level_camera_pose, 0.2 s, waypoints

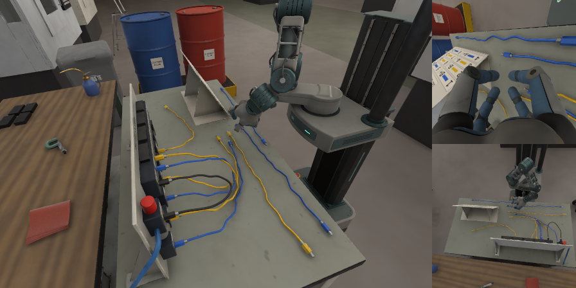R 76 531 780, -23 74 63, -49 47 -73, 33, tips 0 -26 157, 26 0 157, 0 26 158, -26 0 158. Base. Camera 632, -4 65 76, 100 6 0
R519633445477574563451547427033t500500500i500500500m500500500r500500500 B500500500

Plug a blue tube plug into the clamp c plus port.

R521637452478576562451546426033
